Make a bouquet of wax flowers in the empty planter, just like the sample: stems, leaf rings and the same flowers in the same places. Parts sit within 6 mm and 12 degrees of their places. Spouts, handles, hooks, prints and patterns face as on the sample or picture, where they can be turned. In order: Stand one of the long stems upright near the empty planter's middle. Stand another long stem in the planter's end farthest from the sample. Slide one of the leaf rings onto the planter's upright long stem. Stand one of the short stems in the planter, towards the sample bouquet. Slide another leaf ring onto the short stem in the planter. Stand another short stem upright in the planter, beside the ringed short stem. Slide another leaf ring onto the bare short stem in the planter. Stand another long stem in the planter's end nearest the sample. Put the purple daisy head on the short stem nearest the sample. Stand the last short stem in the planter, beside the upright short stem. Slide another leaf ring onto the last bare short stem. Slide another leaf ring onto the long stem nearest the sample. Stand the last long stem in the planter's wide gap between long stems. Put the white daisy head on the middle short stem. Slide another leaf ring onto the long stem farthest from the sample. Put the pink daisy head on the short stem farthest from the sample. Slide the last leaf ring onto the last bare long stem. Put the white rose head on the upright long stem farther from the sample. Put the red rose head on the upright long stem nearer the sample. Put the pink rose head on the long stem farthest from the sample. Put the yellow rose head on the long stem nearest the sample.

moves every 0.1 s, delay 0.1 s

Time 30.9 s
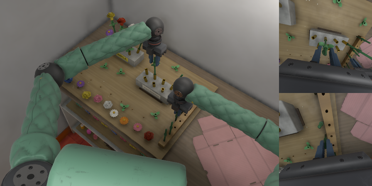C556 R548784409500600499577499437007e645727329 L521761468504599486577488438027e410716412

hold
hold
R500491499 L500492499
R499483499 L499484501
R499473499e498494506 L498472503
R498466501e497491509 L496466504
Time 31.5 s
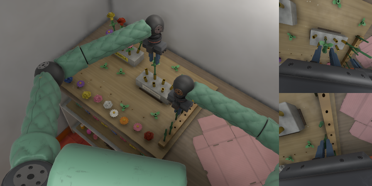C556 R548778409500600500577500437007e646725329 L521755469504599486577488438027e410714413

R491467510500500499500e488490519 L487473507501503500500
R481474520500500497500 L476488510501505500500
R472482529501500496500 L464502514501507500500
R467484535501500495500 L456510517502510500500
R465485537501500494500 L453515518503512500500
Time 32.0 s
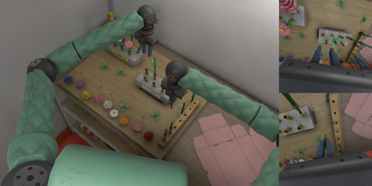C556 R537766421505600500577496437007e634719345 L507750476503599488570490429027e400710411

R467486537502500494500 L455517517503513499500e479500494
R467487537503500494500 L455519515503514500500
R468489536502500494500 L457520515503514500500
R468489537502499494500 L457522515503515500500
R468491537502500495500 L458523515503515500500
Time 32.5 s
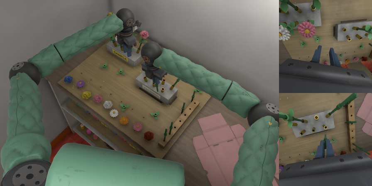C556 R520760442517599502576488437007e611711364 L482762486501600493549493413027e385711406

R468492538502500495500e445490527 L459525515503515500500
R470495535502500496500e446493523 L460526515503514500500
R476498528502500497500e454495517 L461529514503514500500
R484501519502499498500 L464530513503513500500
R493502509 L467533511503511500500
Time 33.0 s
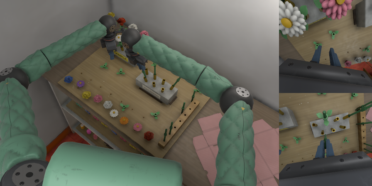C556 R505759460524597504576484436007e588706374 L460778495500600497524497403027e376713401

L472534509503510500500
L481530506502508500500e506510500
R501499499 L491522503501505500500
L496511501
L499503499
